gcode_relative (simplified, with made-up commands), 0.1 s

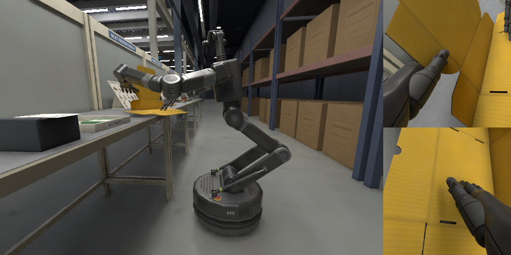R 411 -97 829, -10 -14 -99, 64 75 -17, 32, tips 56 104 74, 27 143 97, 0 159 95, -18 146 96, -40 121 88. L 635 172 914, 9 -30 -95, -29 90 -32, 31, tips 58 -103 74, 27 -144 96, 4 -153 102, -18 -145 97, -40 -123 85. Base. Camera 136 1258 938, 10 -98 -18, -99 -10 -2

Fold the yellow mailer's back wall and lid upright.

T1 G91 G1 X1.0 Y0.9 Z-8.4 A3.0 B-2.6 C-0.2 S28.9
T2 G91 G1 X-15.1 Y2.2 Z11.8 A1.9 B0.6 C-2.0 S29.5
